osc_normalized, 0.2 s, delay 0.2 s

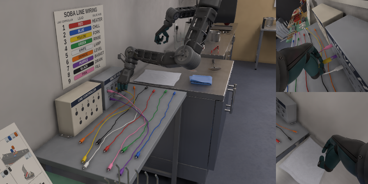R 335 -258 264, -21 1 -98, 98 0 -21, 4, tips 17 33 106, 18 61 108, 6 43 74, -10 40 66. L 487 274 100, 13 -19 -97, -11 -98 18, 0, tips 17 -37 107, 19 -53 109, 7 -45 62, -10 -43 55. Base. Camera 83 1600 672, 21 -90 -39, -97 -23 0

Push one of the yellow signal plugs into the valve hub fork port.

[0.000, 0.000, 0.000, 0.000, 0.000, 0.000, 0.90, 0.000, 0.000, 0.000, 0.000, 0.000, 0.000, 0.000, 0.000, 0.000, 0.000, 0.000, 0.000, 0.041, -0.003, -0.006, 0.000, 0.000, 0.000, 1.00, 0.000, 0.000, 0.000, 0.000, 0.000, 0.000, 0.000, 0.000, 0.000, 0.000, 0.000, 0.000, 0.000, 0.000, 0.000]
